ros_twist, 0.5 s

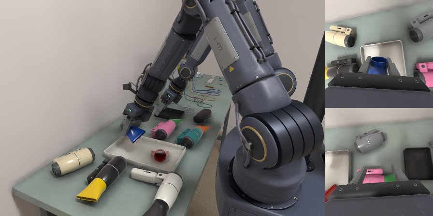R 491 -208 102, 50 2 -86, 4 -100 0, 74. L 519 14 88, 39 10 -92, -17 -97 -18, 45. Base. Camera 120 627 479, 37 -85 -38, -91 -41 4

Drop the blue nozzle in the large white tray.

right_twist: {linear: {x: -0.006, y: -0.017, z: -0.004}, angular: {x: 0.00, y: 0.00, z: -0.06}}
right_gripper: {position: 0.074}
left_twist: {linear: {x: -0.005, y: -0.006, z: -0.099}, angular: {x: -0.03, y: -0.02, z: 0.28}}
left_gripper: {position: 0.074}
cmd_vel: {linear: {x: 0.000, y: 0.000}, angular: {z: 0.000}}
